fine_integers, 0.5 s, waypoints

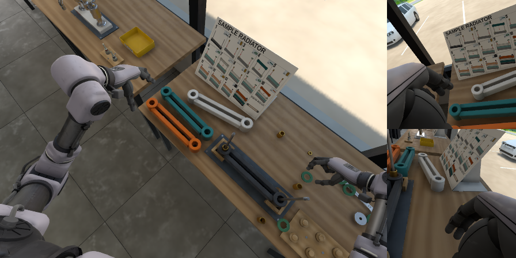R 489 -372 127, -26 31 -91, 77 64 0, 40, tips 15 19 124, 23 74 126, 5 74 125, -11 40 66, -27 38 60. L 450 309 335, 0 -20 -98, -100 0 0, 96, tips 15 12 123, 26 -105 124, 5 -106 125, -16 -106 122, -40 -102 103. Base. Head 23 69. Camera 211 21 869, 33 14 -93, 40 -92 0
48937,-37194,12746,-11616,-24948,-2467,3982,1496,1927,12436,2293,7420,12558,500,7399,12495,-1128,3986,6605,-2703,3756,5950,45004,30942,33540,21188,-21161,2111,9600,1504,1198,12309,2592,-10543,12443,500,-10621,12530,-1612,-10634,12168,-3973,-10203,10318,0,0,0,4068,12000

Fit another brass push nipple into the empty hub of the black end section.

48895,-37011,12678,-11665,-24930,-2463,3989,1505,1915,12437,2247,7429,12555,500,7405,12491,-1130,3985,6615,-2727,3735,5873,44981,31066,33573,21192,-21165,2122,9600,1500,1196,12309,2592,-10542,12444,500,-10618,12530,-1612,-10633,12168,-3972,-10202,10319,664,-3224,-291,4071,12000
